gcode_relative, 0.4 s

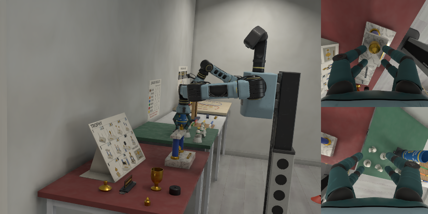R 455 -345 364, 41 -11 -91, 33 -91 25, 48, tips 19 -32 131, 19 32 131, -19 33 131, -19 -33 131. L 454 -69 199, 0 0 -100, -96 -29 0, 33, tips 18 24 131, 19 -25 131, -19 -24 131, -19 24 131. Base. Camera 120 1843 587, 24 -96 -14, -97 -25 6

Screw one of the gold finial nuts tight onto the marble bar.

T1 G91 G1 X0.0 Y0.0 Z0.0 A0.0 B0.0 C0.0 S48.7
T2 G91 G1 X-9.2 Y-12.2 Z-0.3 A-0.2 B-0.1 C48.2 S32.4
